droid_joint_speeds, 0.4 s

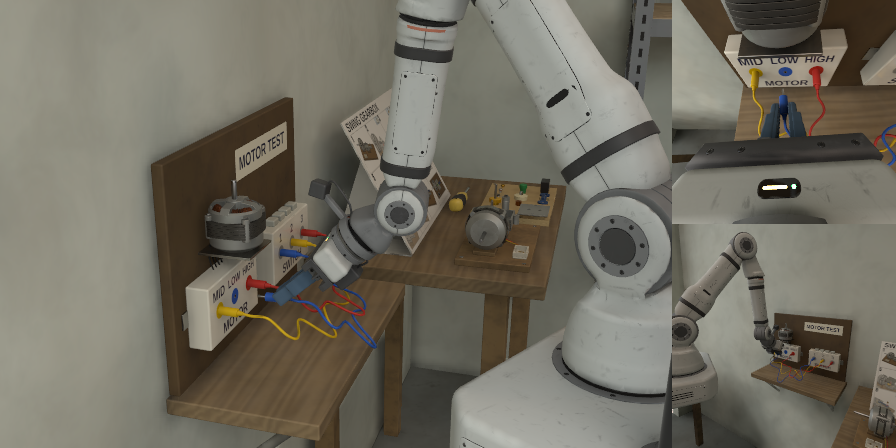R joints -2 32 140 -36 -42 7, 537 103 125, 63 41 -66, 54 -84 -1, 12. Torso joints 544. Base. Camera -320 820 619, 68 -65 -33, -69 -72 -1

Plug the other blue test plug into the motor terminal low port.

[-0.11, 0.07, -0.12, 0.23, 0.07, 0.02, 1.00, 0.000, 0.000, 0.000, 0.000]
